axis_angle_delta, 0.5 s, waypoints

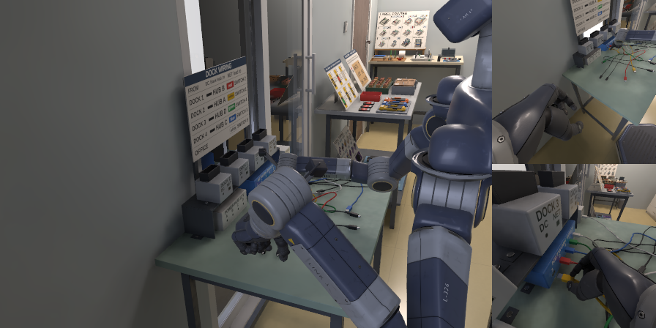R 665 -390 33, 55 -3 -83, -3 -100 1, 1, tips 14 36 124, 16 60 125, 6 45 63, -10 43 56, -22 42 51. L 363 301 273, -16 -34 -93, -91 42 0, 14, tips 15 -26 124, 16 -68 126, 6 -43 74, -10 -41 66, -21 -39 59. Base. Camera 119 891 714, 41 -83 -38, -90 -42 -6

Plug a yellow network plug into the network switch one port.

right position: 0.7 -0.2 0.1; rotation: -0.13 -0.92 0.37 3.1; gripper: 0.0; thumb: 0.2 2.6 -1.2; index: 0.5 -2.7 -1.2; middle: 0.0 0.0 0.0; ring: 0.0 0.0 0.0; little: 0.1 -0.1 0.0
left position: 0.0 0.0 0.0; thumb: 0.0 0.0 0.0; index: 0.0 0.0 0.0; middle: 0.0 0.0 0.0; ring: 0.0 0.0 0.0; little: 0.0 0.0 0.0
base: 0.0 0.0 0.0
